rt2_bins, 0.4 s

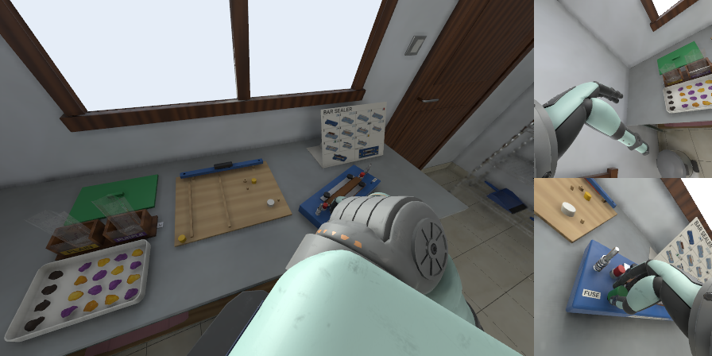R 74 -535 879, 2 1 -100, 76 -65 1, 13, tips 15 26 104, 22 50 106, 2 53 105. L 385 328 1345, 0 0 -100, -100 0 0, 81, tips 13 10 103, 18 -89 104, 3 -90 105. Base. Head -52 44. Camera 68 -64 1450, 41 -57 -72, -79 -62 4

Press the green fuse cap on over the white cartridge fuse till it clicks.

0 128 128 128 128 128 128 196 128 124 128 128 133 128 128 131 128 128 128 128 128 128 128 0 128 128 128 128 128 128 128 128 128 128 128 128 128 128
